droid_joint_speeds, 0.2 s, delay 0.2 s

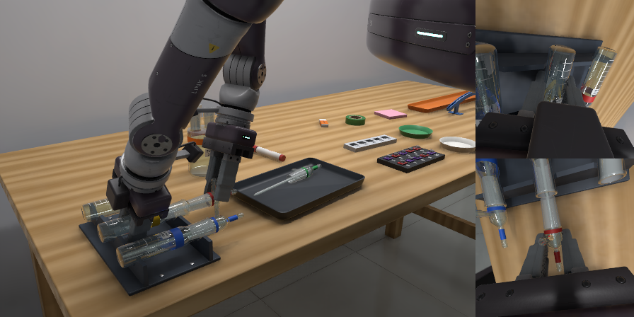R joints 29 35 81 61 -91 -23 -151, 347 -250 851, 23 31 -92, 56 -82 -14, 23. L joints -36 67 62 14 51 13 22, 481 -158 840, 29 -41 -86, 49 -72 50, 29. Torso joints 873. Camera 329 448 1183, -3 -93 -36, -100 3 0

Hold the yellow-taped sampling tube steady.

[-0.17, 0.08, -0.10, -0.05, 0.04, -0.01, 0.12, 1.00, 0.00, 0.00, 0.00, 0.00, 0.00, 0.00, 0.00, 1.00, 0.000]
